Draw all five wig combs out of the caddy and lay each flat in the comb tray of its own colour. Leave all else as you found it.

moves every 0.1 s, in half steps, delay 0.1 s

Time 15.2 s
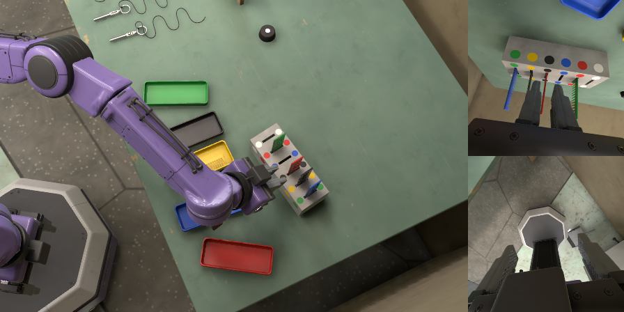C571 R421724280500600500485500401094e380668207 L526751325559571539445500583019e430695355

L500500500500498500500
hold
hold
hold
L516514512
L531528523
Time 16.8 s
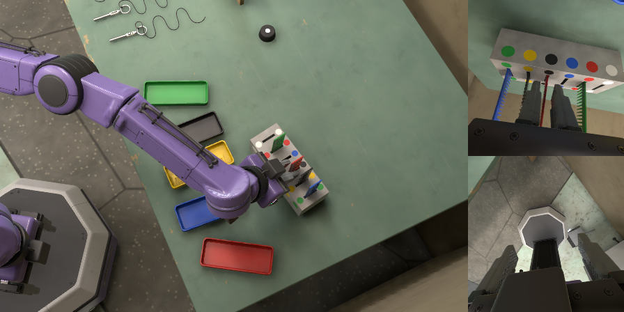C571 R421724280500600500485500401094e380668207 L533755330558571540444500583018e431703353

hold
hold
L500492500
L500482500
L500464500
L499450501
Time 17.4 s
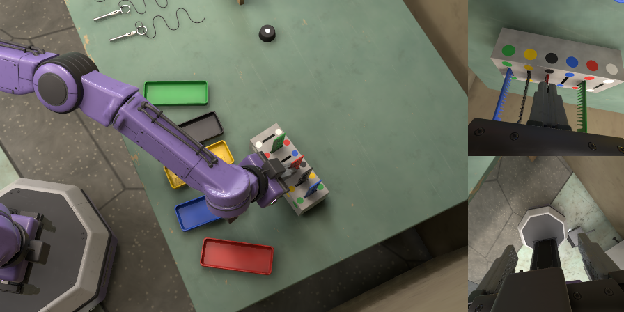C571 R421724280500600500485500401094e380668207 L533754329559571539445500583002e431701353

L499438501
L499430501
L494438497496496499500
L487454491490488499500
L479476481482480499500
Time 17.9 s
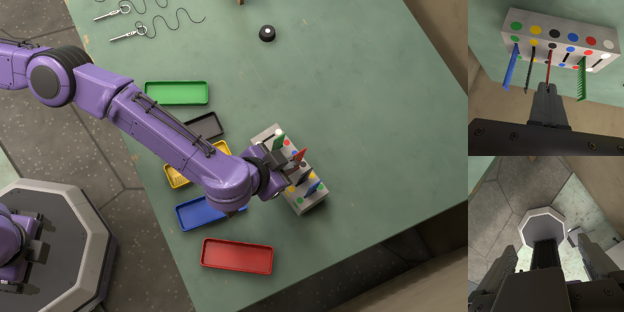C571 R421724280500600500485500401094e380668207 L533742330559571539444500583002e430696353

L476486476474474498500
L473492473469470499500
L473492473466466499500
L473494473464466497500
L476494473464466497500
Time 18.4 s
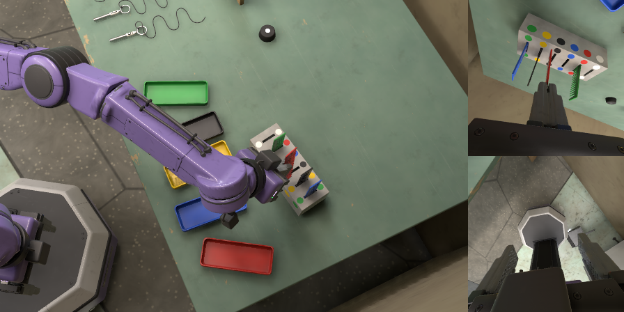C571 R421724280500600500485500401094e380668207 L528738325553577536430515570002e429694352

L478498471466466499500
L479498473465466500500
L480502471466466499500
L480504471464466497500
L480506471464466497500
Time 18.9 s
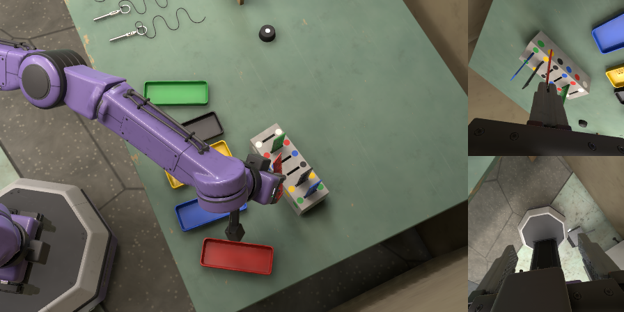C571 R421724280500600500485500401094e380668207 L523738319545585528416531544002e429694351

L482506472464466497500
L483506471464466497500
L485508472466466499500
L485508472466466499500
L485510472465466500500
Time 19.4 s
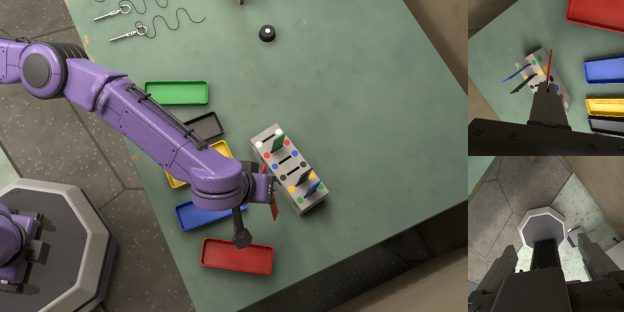C571 R421724280500600500485500401094e380668207 L519739312541590515409540510002e429692355

L485510472464466497500
L486510474464466497500
L486512474464468497500
L486512474464468497500
L485512475464466497500
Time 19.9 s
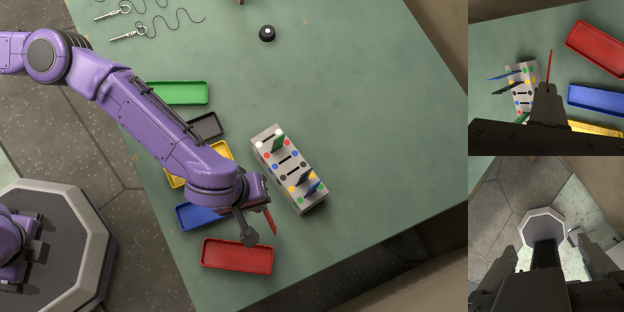C571 R421724280500600500485500401094e380668207 L516741307540591503411540480002e430692360

L485512475464466497500
L486512477465466500500
L486512477465466500500
L486512477466466499500
L485512475464466497500
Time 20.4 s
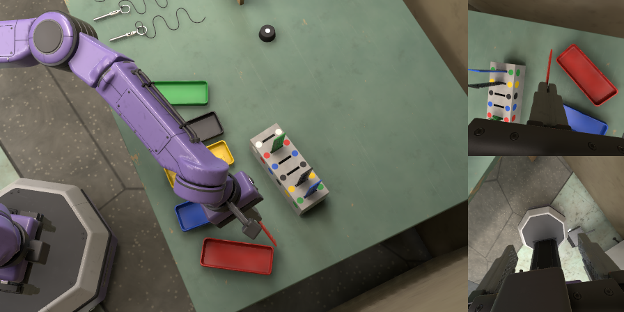C571 R421724280500600500485500401094e380668207 L513744301543590489422531446002e432693369

L486512477464466497500
L485512478464466497500
L483512477464466497500
L485512478464466497500
L483514477464466497500
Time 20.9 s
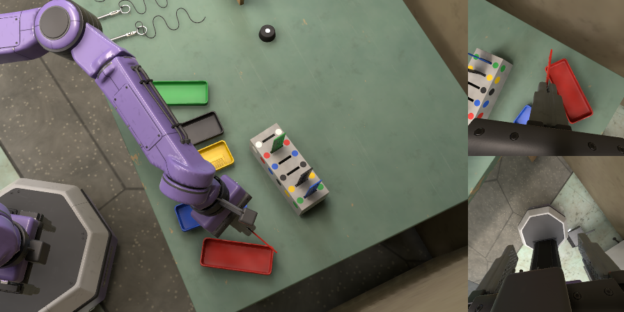C571 R421724280500600500485500401094e380668207 L510746297548585479437517424002e432694374

L483514477465466500500
L482514478466466499500
L484514479464466497500
L482516481464466497500
L482516481464466497500
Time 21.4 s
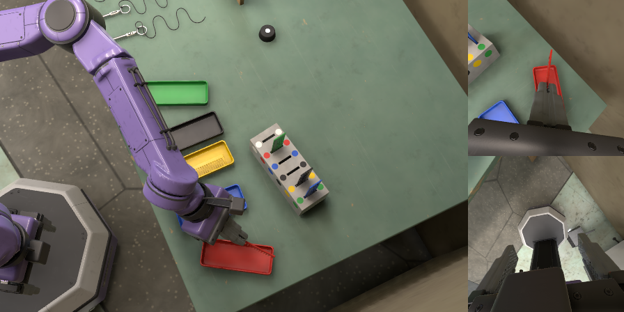C571 R421724280500600500485500401094e380668207 L507749292556578471458496409002e433697379

L482518481464468497500
L481520482464466497500
L485522486469470499500
L490518491473476500500
L494514495482484499500
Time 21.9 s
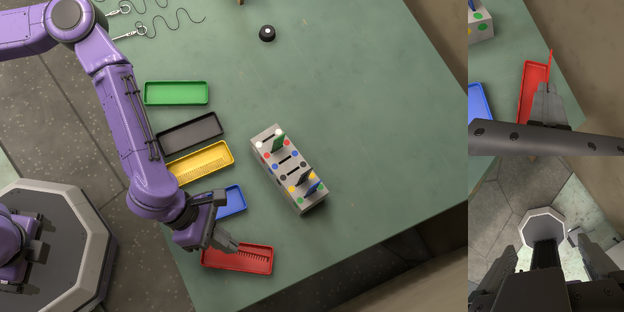C571 R421724280500600500485500401094e380668207 L503754288565568467482471406002e433702382

hold
hold
L500500500500498500500
hold
L500500500
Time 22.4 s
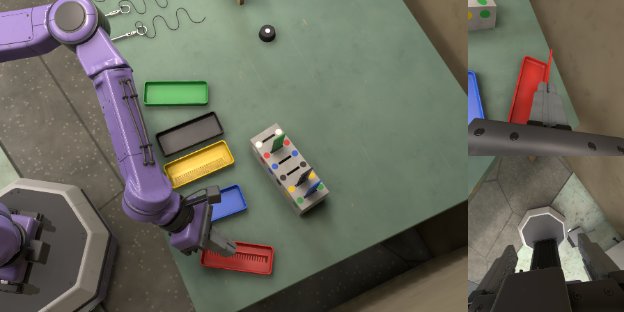C571 R421724280500600500485500401094e380668207 L502755288567566466487465407002e433704382

L500504500
L500524500
L500546497
L500562497
L500560497501500501500
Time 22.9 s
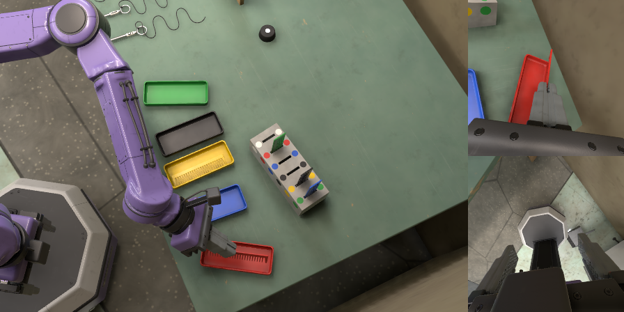C571 R421724280500600500485500401094e380668207 L503759288567566467488466407002e434707381

L501548499
L500532500
hold
hold
hold
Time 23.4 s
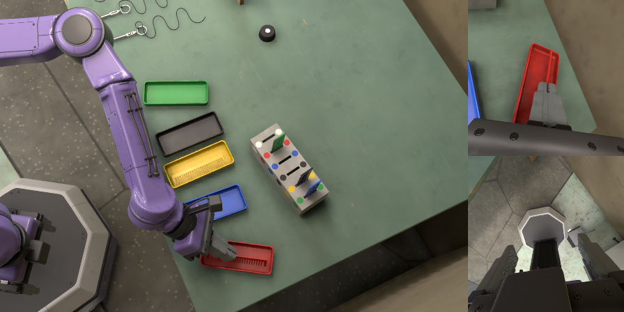C571 R421724280500600500485500401094e380668207 L503768287567567467488466407002e434710380

L500500500500500500512
hold
hold
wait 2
L500492503
L500484506
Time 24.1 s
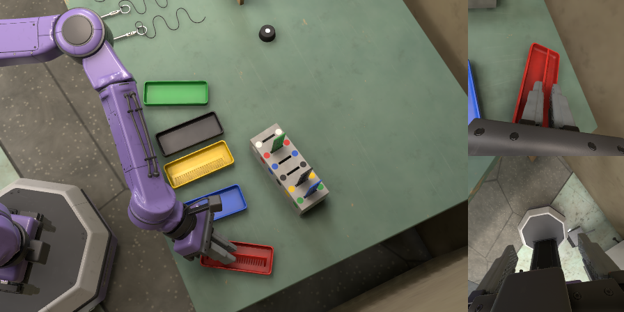C571 R421724280500600500485500401094e380668207 L503768287567567467488466407014e434710380

L500470511
L502458518501498499500
L507448531504492496500
L510446545508484491500
L517454562515476487500
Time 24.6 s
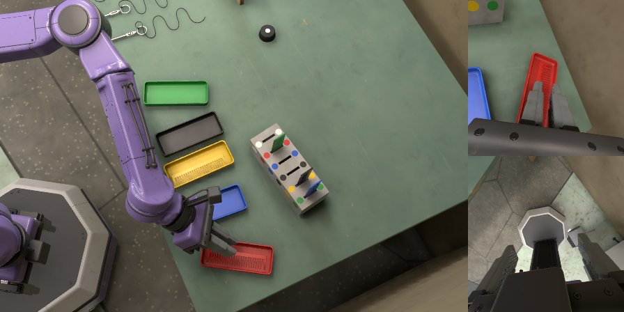C571 R421724280500600500485500401094e380668207 L504759292569566471490468406014e433705384

L522468574519468482505
L523480581522464479500
L522488583522460479500
L521492584523460478500
L521492584523460478500
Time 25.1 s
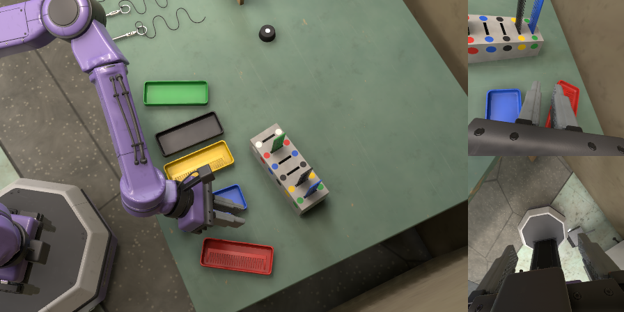C571 R421724280500600500485500401094e380668207 L508754308582558499511482402019e432697383

L522494585523460478500
L522494585523460478500
L522494585523460478500
L523494584525462479500
L529494581525462479500
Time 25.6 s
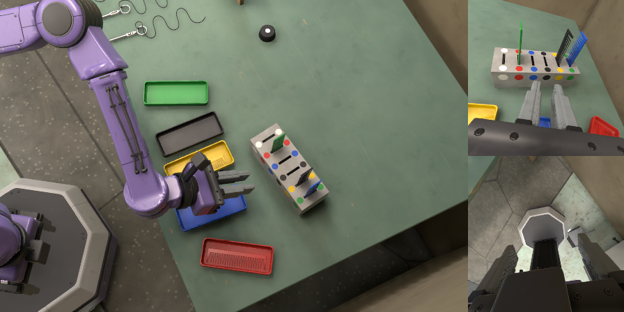C571 R421724280500600500485500401094e380668207 L513753326586542530536494407019e432694377

L533496576522462479500
L532500559519468482500
L527502541515474487500
L518504522
L507502510504492496500
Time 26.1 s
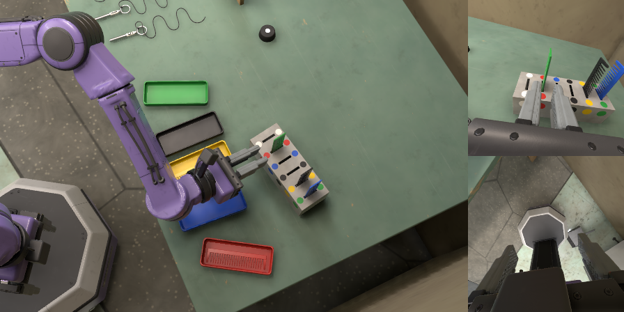C571 R421724280500600500485500401094e380668207 L519753338581527552554500416019e433696370

hold
hold
hold
L517506511
L531512520
L538514527
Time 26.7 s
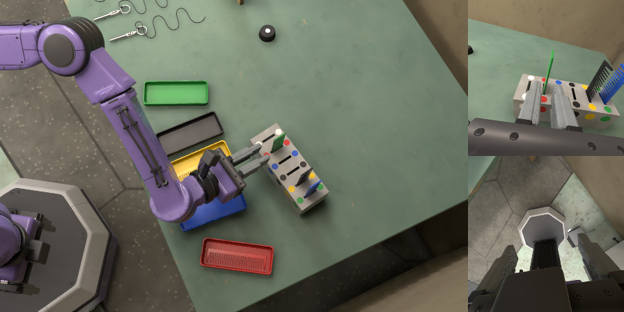C571 R421724280500600500485500401094e380668207 L520753339580526554556500417019e433698368

L535510524
L522504515
hold
hold
hold
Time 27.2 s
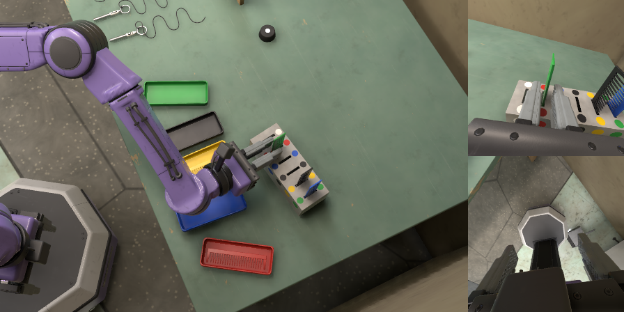C571 R421724280500600500485500401094e380668207 L526755343580526554556500417019e434702369

hold
L501500501500500500481
hold
hold
hold
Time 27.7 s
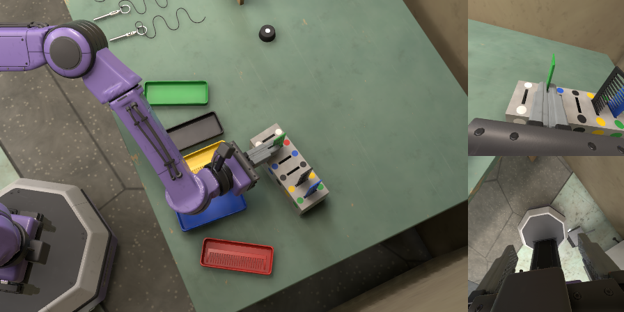C571 R421724280500600500485500401094e380668207 L526755343580526554556500417002e434702369

L499498499
L499488499
L499474499
L500456500
L500442500
L500432500
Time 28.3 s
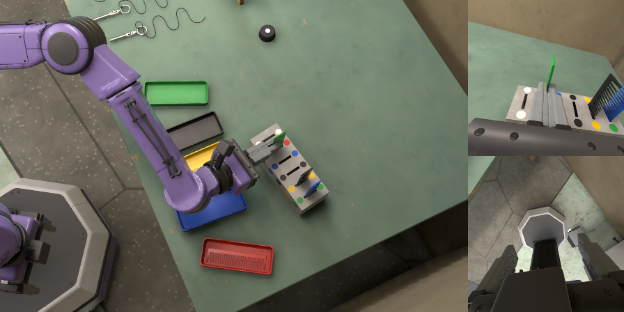C571 R421724280500600500485500401094e380668207 L526751343580526554556500417002e433699370

L497430500501500501500
L477442501502500510500
L456458503502498521500
L442470512503496532500
L439478525503494541500
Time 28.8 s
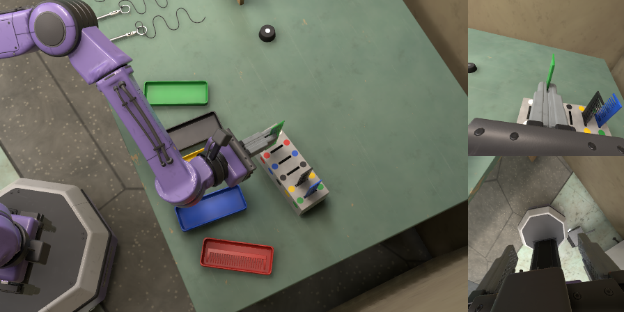C571 R421724280500600500485500401094e380668207 L521738343577533555556506417002e430688374

L441486538503494547500
L441494544504494549500
L444498546504494549500
L443502548504494549500
L444506549504494549500
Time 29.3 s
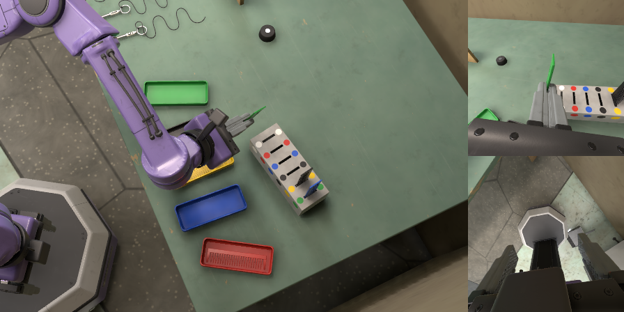C571 R421724280500600500485500401094e380668207 L510736351562552558554525420002e427682381

L443510551504494549500
L444512552505494551500
L444516552505494551500
L446520550505494551500
L446524550504494549500
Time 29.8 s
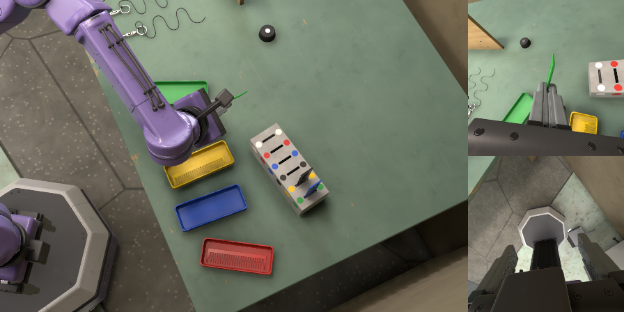C571 R421724280500600500485500401094e380668207 L497739362536570562542547423002e423678388

L444526549504494549500
L444528549505494548500
L445530548505494548500
L447534546505494548500
L445538545504494549500
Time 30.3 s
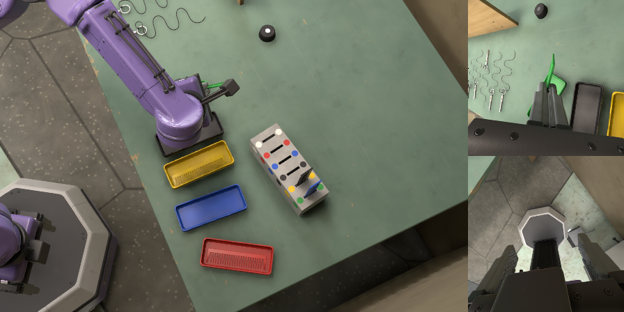C571 R421724280500600500485500401094e380668207 L485745373507575566526562426002e423678391

L447542543504494549500
L448546542504494549500
L452548537505494548500
L463546528505494539500
L475538518503496530500
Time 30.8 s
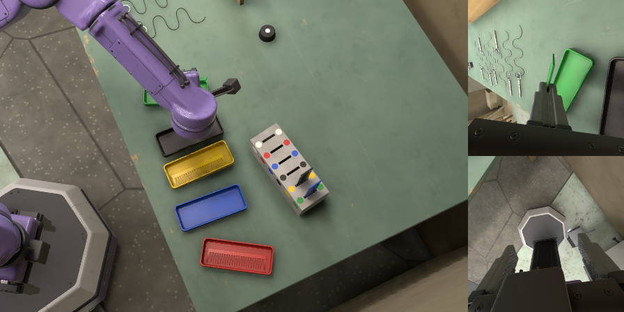C571 R421724280500600500485500401094e380668207 L475755381479570568506570429002e425681389

L488524508501498517500
hold
hold
hold
L500500500
hold
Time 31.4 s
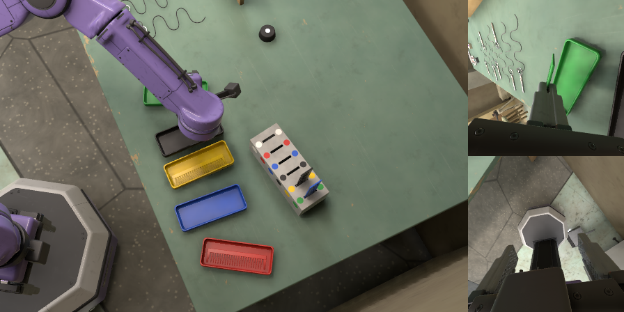C571 R421724280500600500485500401094e380668207 L473758382473568568501571429002e426683388

L500512500
L501536499
L503554497
L503562497501500499500
L501554499501498499500
L499542499
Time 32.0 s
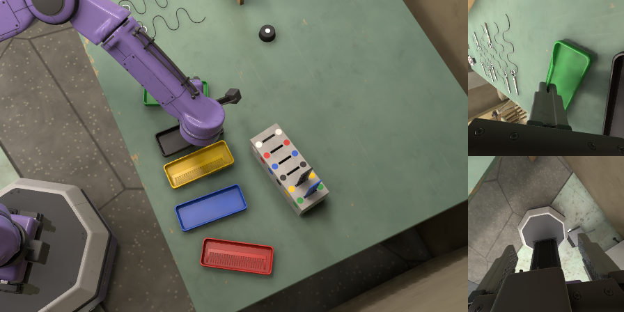C571 R421724280500600500485500401094e380668207 L474765382473568568501571429002e428688388

L499524499
hold
hold
hold
L500500500500500500512
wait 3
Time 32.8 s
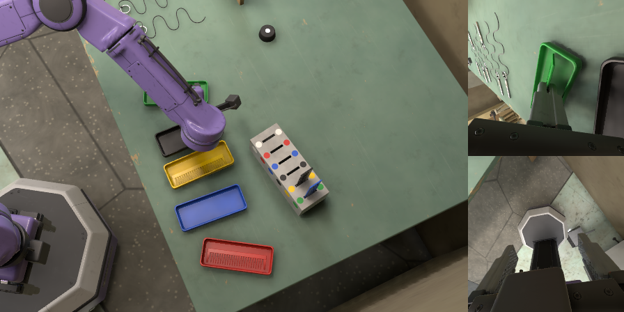C571 R421724280500600500485500401094e380668207 L474770382472568568502571430002e430691387

hold
hold
hold
L500494494
L500488489
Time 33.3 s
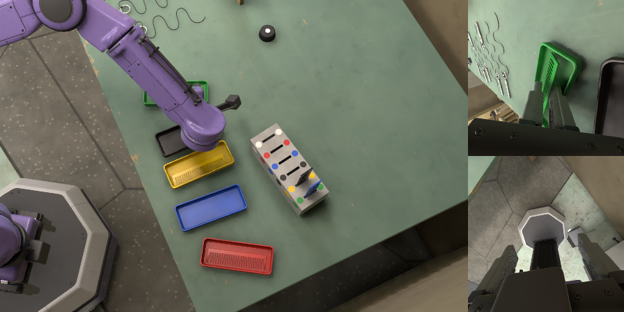C571 R421724280500600500485500401094e380668207 L474770382472568568502571430014e430691387

L500478479
L503470470499502499500
L508462464494506497500
L518460462488512492500
L529464462480520487500
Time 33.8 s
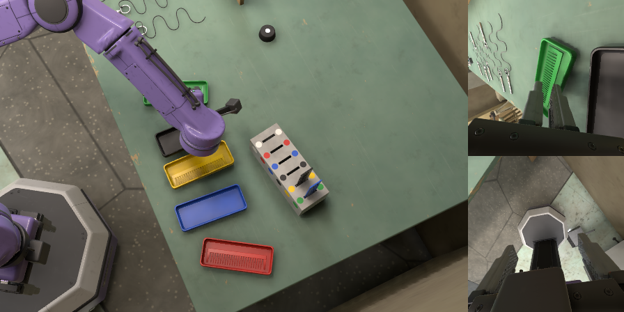C571 R421724280500600500485500401094e380668207 L475764376476570567501569428014e429688385

L539470463475526483532
L545476463472530480500
L549480464471530479500
L549482464471530479500
L551482465469530477500
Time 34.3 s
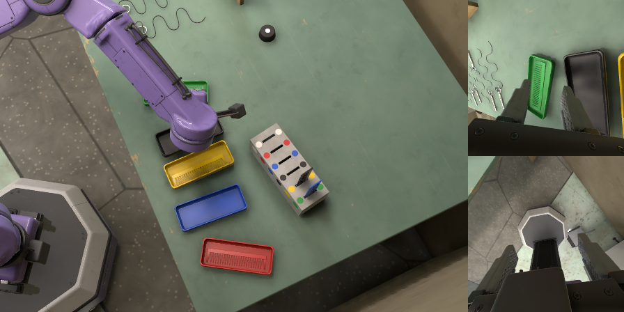C571 R421724280500600500485500401094e380668207 L484759368499584554494554416046e426685391

L551484465471530479500
L551484465469530477500
L551486465471530479500
L550486467469530477500
L551486468472530477500
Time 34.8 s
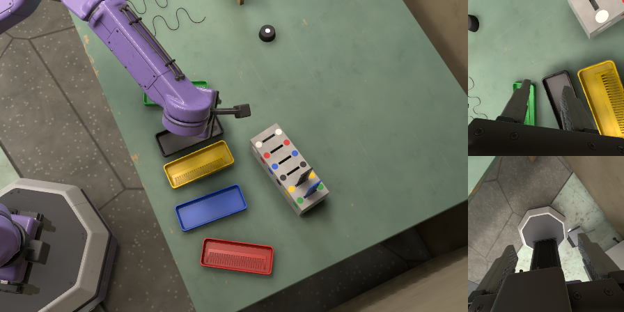C571 R421724280500600500485500401094e380668207 L495756360522592533481537409046e424687400

L551486468471532476500
L551486468469532477500
L550488467469532477500
L551486468471530479500
L550488470471530479500
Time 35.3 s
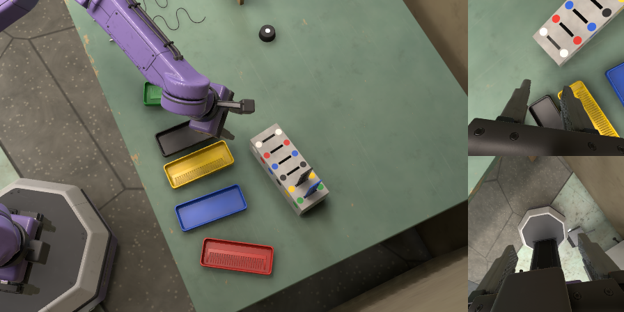C571 R421724280500600500485500401094e380668207 L505753353542591506465522409046e422692407

L550486470471530479500
L550488470469530477500
L548488468469530477500
L550488470469532477500
L548488468471532479500
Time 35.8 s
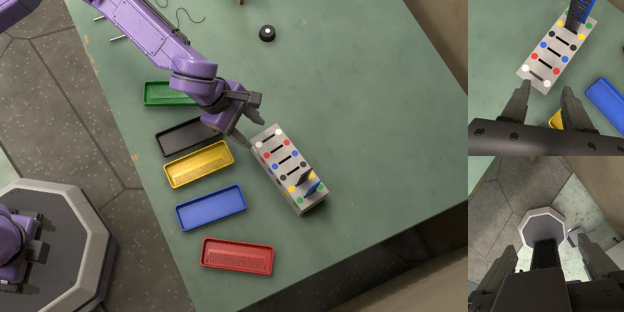C571 R421724280500600500485500401094e380668207 L516750346553581476448509415046e421700412

L550488470471532479500
L548488468469530477500
L548490468469530477500
L547492467469530477500
L547492467469530477500
